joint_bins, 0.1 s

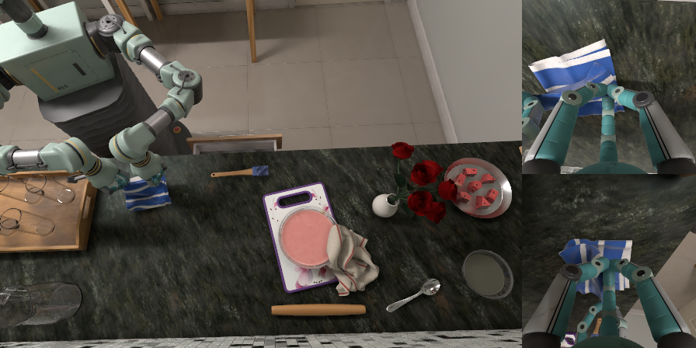R joints 103 5 -95 76 -110 105 74, 528 46 980, 2 5 -100, -80 60 2, 0, tips 0 -8 147, 3 6 148, -9 5 144. L joints 89 31 -73 86 -138 131 109, 551 166 971, -1 -5 -100, -20 98 -5, 0, tips 0 5 147, 7 -6 147, -8 -6 147. Torso joints 306. Base. Camera 1025 393 1899, -34 11 -93, 39 92 -4

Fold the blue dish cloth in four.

125 129 128 134 126 125 133 55 128 128 128 128 128 128 128 128 128 124 130 129 134 127 126 132 61 128 128 128 128 128 128 128 128 128 128 128 128 128
